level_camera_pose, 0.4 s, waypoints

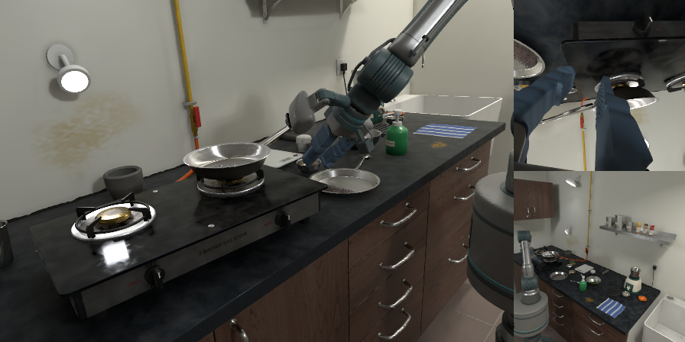R 98 263 823, -52 74 43, -83 -31 -46, 36. Base. Camera 435, -3 32 95, 100 9 0
R525566456448574543417469454036 B500500500

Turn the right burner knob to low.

R519577436431542559429480432036
